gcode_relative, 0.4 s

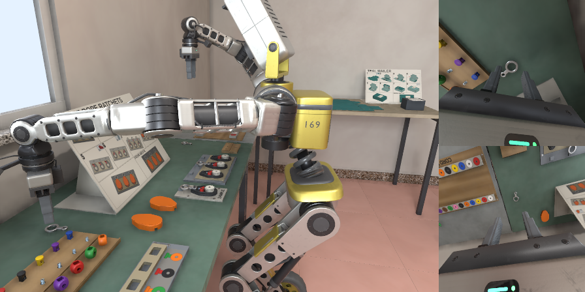R 391 -329 313, 0 0 -100, 9 100 0, 44. L 593 407 46, -1 0 -100, 60 -80 0, 43. Base. Camera 104 984 425, 12 -94 -31, -99 -12 0

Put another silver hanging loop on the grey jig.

T2 G91 G1 X0.0 Y-0.9 Z-4.8 A0.2 B-0.1 C-0.5 S42.8
